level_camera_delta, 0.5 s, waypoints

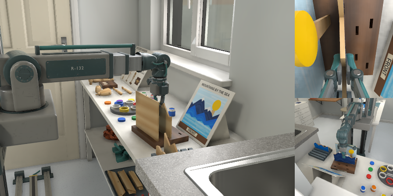R 54 445 1284, 0 100 0, 88 0 48, 5. Camera 562, 0 28 96, 100 0 0

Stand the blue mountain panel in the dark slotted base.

R500501500500500500515
